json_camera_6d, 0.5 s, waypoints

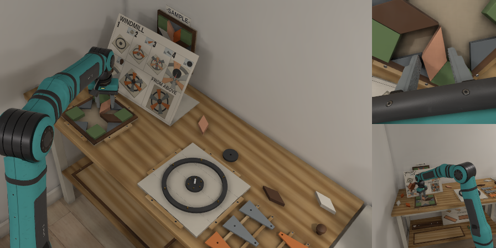R -323 -79 1655, -6 70 71, -100 -3 -5, 45. Camera 1176, 7 -70 -71
{"arm": {"position": [-0.323, -0.079, 1.655], "rotation": [0.013, 0.717, -0.697, -0.998, -0.035, -0.054], "gripper": 0.045}}

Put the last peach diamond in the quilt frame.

{"arm": {"position": [-0.275, -0.081, 1.584], "rotation": [-0.382, 0.625, -0.681, -0.921, -0.317, 0.226], "gripper": 0.058}}
